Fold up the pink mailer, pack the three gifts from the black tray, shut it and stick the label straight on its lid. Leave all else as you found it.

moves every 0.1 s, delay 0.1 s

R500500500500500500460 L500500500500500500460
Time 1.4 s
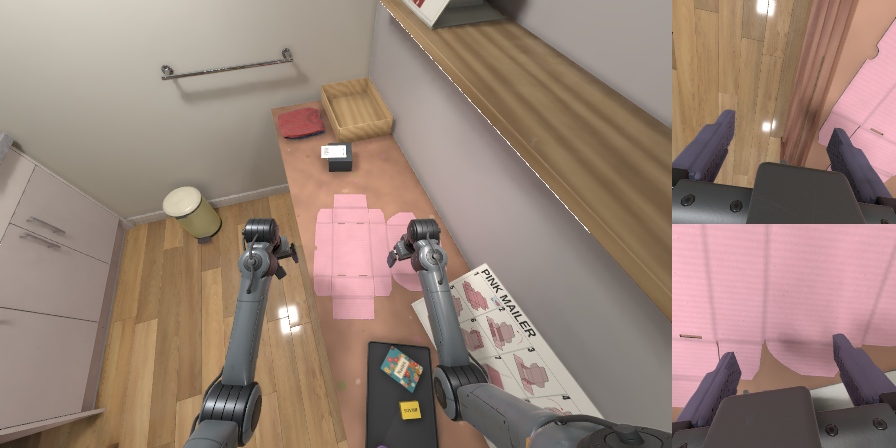C561 R561702324500600500597500526094e567656233 L456688317500600500597500526094e451647227

R497498498502502501460 L495500497501502502460
R492495494504506502460 L486500492503505505460
R487494489507510504500 L476501485505509507500
R483491487509512505460 L469501482506511509460
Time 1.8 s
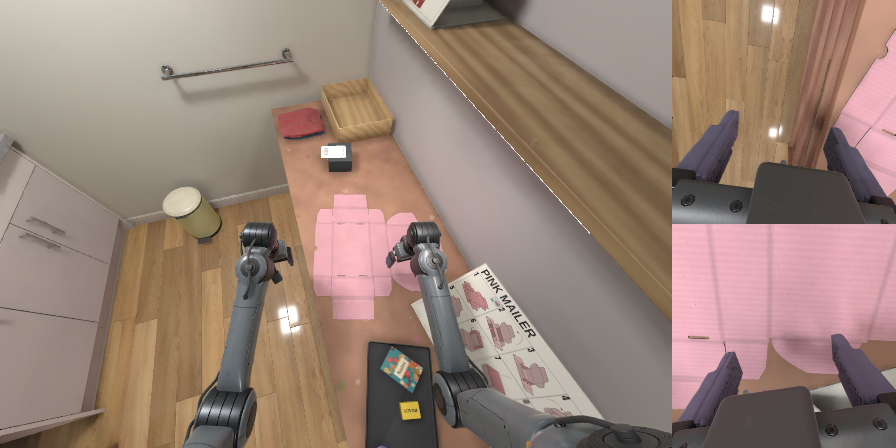C561 R559701322498600505598501520084e567656231 L452688314495600503598504521080e448648225

R481490486510514505463 L466500480507513511467
R481489486511515506500 L465499481507513512500
R482489486511514506500 L466500481507513511500
R482489486510514505500 L466500480508513511500
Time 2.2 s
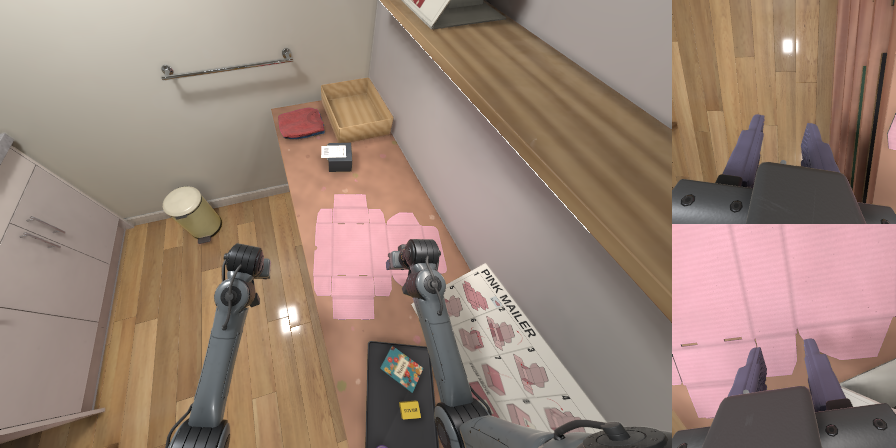C561 R551696316492597522600508499040e565657217 L437688306481597516598519503040e436653211

R483488487510514505500 L466499480508513511500
R483488486511514506500 L466499481507513511500
R484490488510513505500 L470499484506511510500
R487492490508511504500 L476499486505509508500
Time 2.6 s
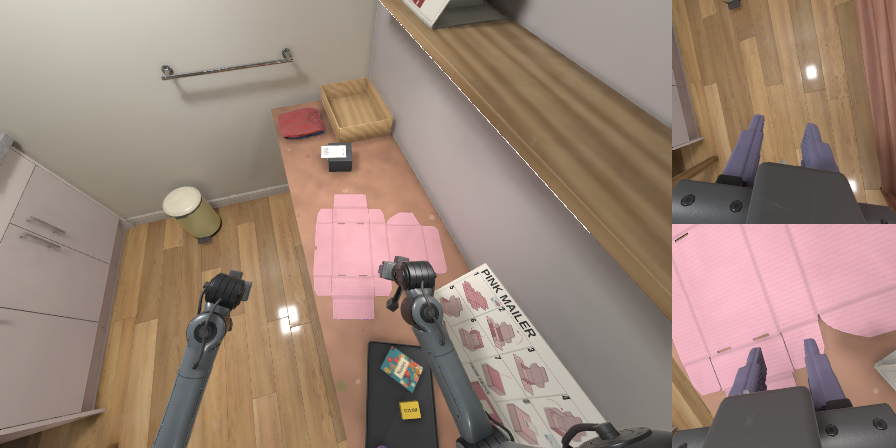C561 R543691310491592539596518480040e573656205 L422688298470590532593536487040e421652194

R493494494505506503500 L486499492504506505500
R497498497 L494500497
hold
hold
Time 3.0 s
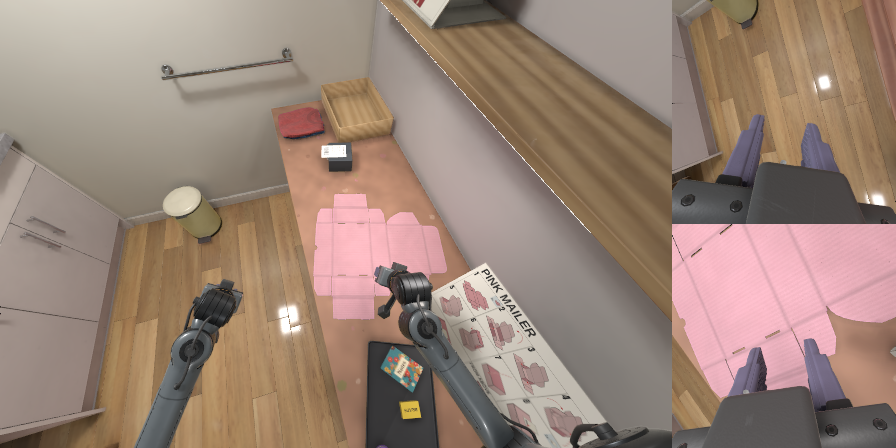C561 R540689308492589545594522473040e585654204 L417688295467586538589542482040e412648186

hold
B501501498
R500500500500501500500 B503505492
B505511484
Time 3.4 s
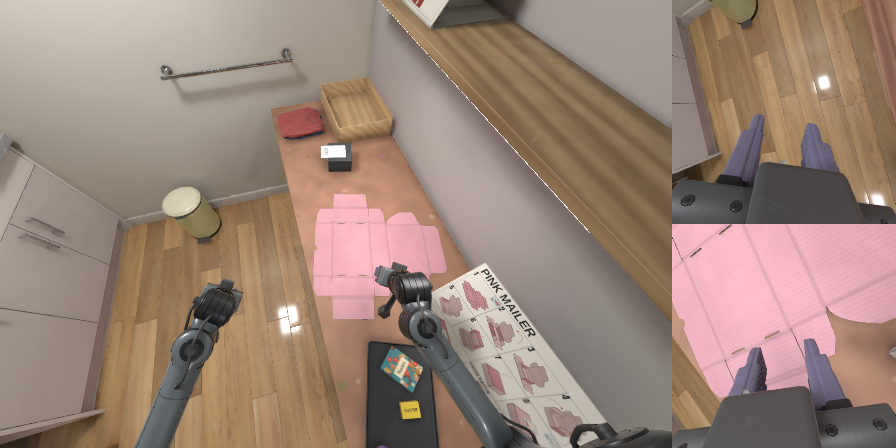C561 R540689308492589545594522473040e584654204 L417688295467586538589542482040e412648186

B508516476
B510521468
B513526461
B516530454
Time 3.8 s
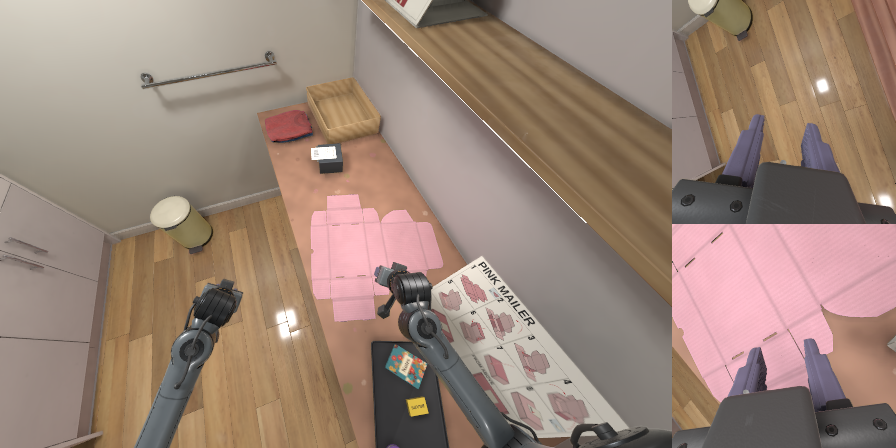C561 R538687309492589545593522472040e584652206 L415686296467586538589542482040e411646186

B519534447
B521537441
B522541436
B524544431
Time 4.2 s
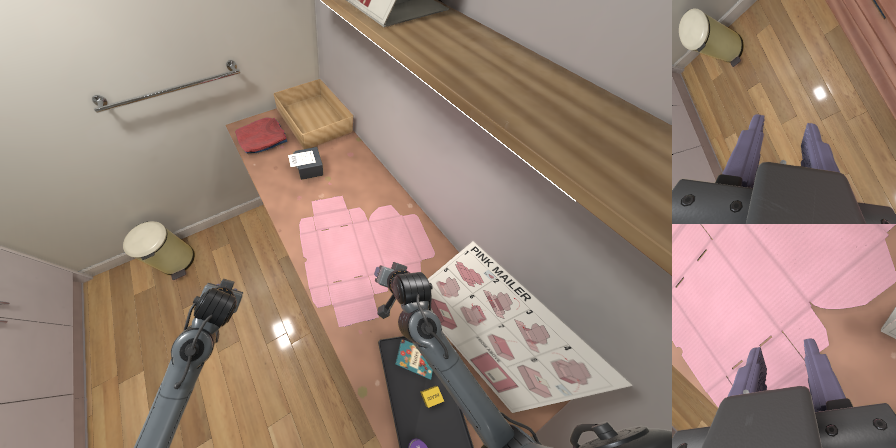C560 R543682310493589545593522471040e588647208 L419681300468586539589542481040e415641189

B526546427
B527548424
B528549422
B529551420
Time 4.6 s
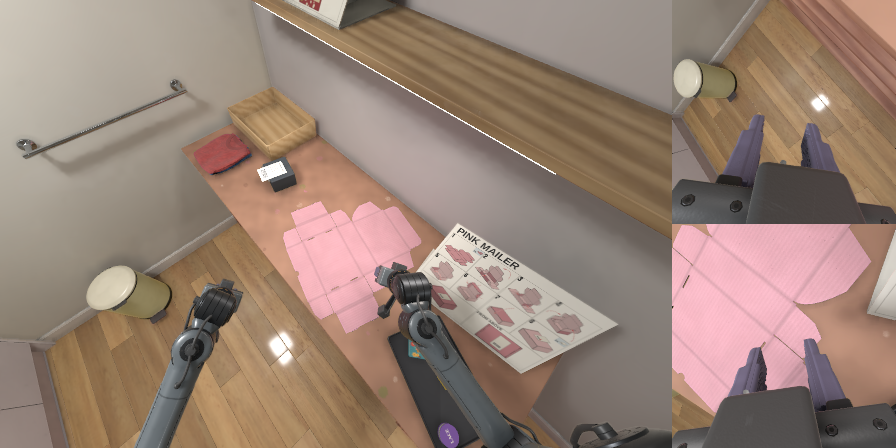C561 R541682312492589545593522472040e587647210 L417681300467586538589542482040e415641188

B529551419
B529551418
B529551419
B529551421
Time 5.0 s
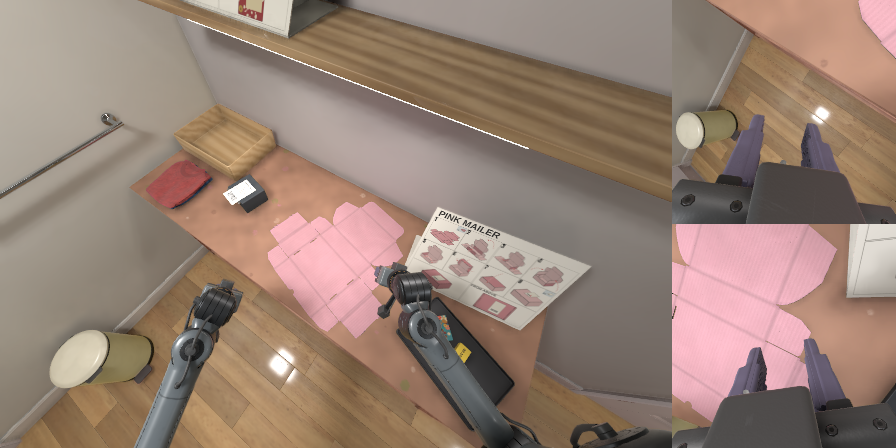C561 R539685306493589545593522471040e584650204 L415684296468586539589542480040e411644184

B528549423
B527547426
B525544430
B523542434
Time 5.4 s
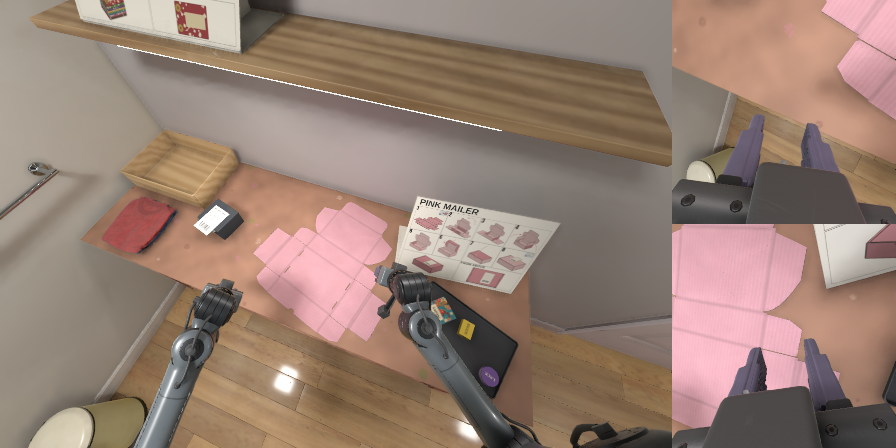C560 R535684311493589545593522470040e580649209 L412683302468586539589542480040e407643191

B521539439
B519536444
B517531451
B515527458
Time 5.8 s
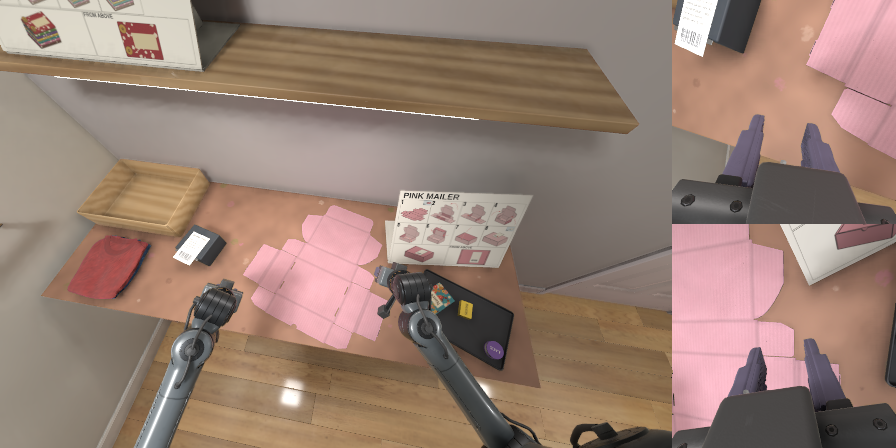C561 R540688312492589545594522473040e587653210 L417687299467586538589542482040e414647189

B512523465
B509518472
B506513480
R501500500 B503508488
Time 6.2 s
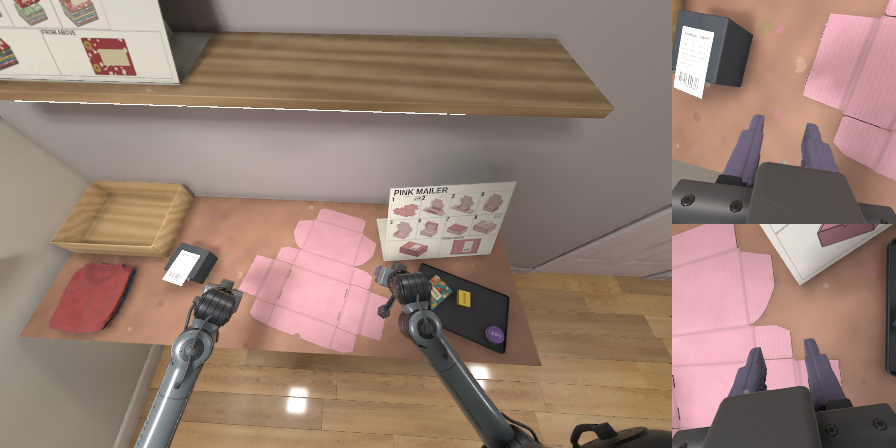C561 R538685308492589545594522473040e584650206 L415683295467586538589542482040e411644186

hold
hold
hold
hold
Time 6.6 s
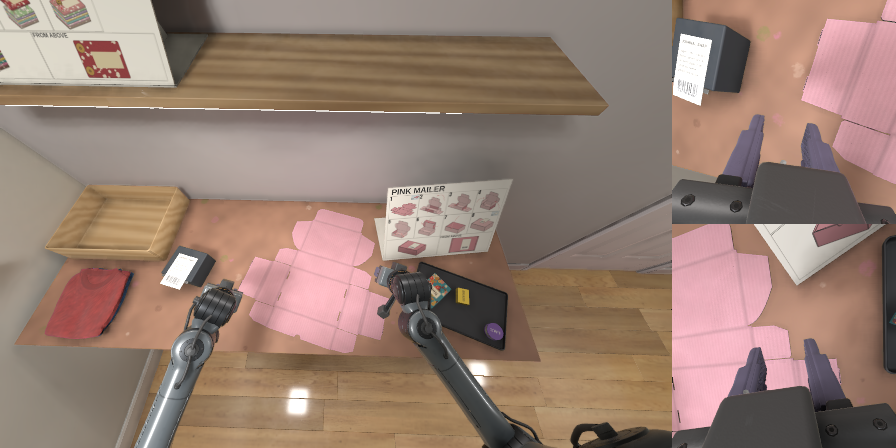C560 R538685311492589545594522473040e584650209 L415684297467586538589542483040e410645189

R500502500499500500500 L500501500499500500500
R501509499496500499500 L501509499496500499500
R501519498493500497500 L501519498493500498500
R502528498489500496500 L501528497489500497500
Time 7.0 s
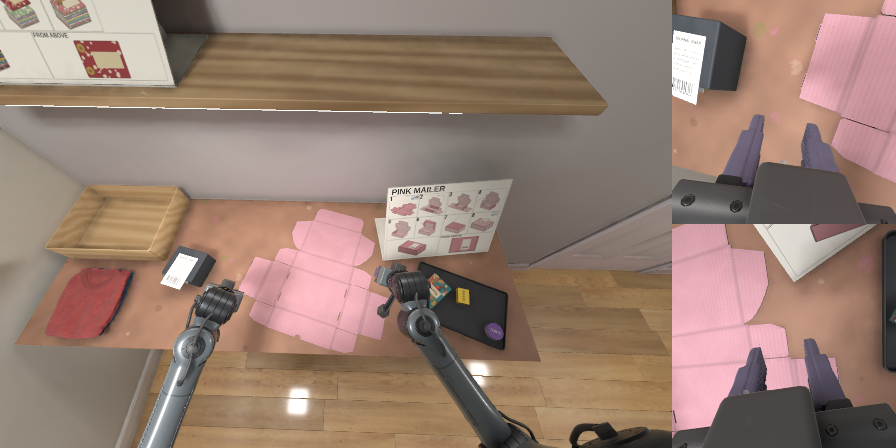C560 R538688311493591541594520473040e583651209 L415687297468588535590540481040e412645190

R503533497486500495500 L502534497486500496500
R502535496485500495500 L502536497485500495500
R503535496486500495500 L502535496485500496500
R503530496488500496500 L502529496487500497500
